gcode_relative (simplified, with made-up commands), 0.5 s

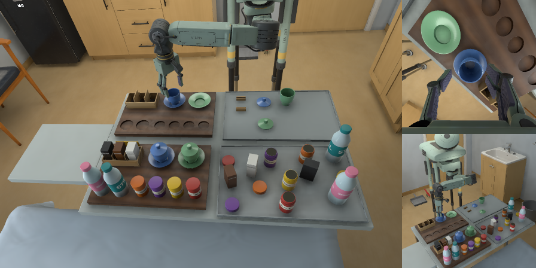R 625 -325 104, 0 0 -100, 80 -61 0, 72. Base. Camera 1445 16 804, -63 -19 -76, -18 98 -10

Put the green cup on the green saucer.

G91 G1 X-7.9 Y96.4 Z21.1
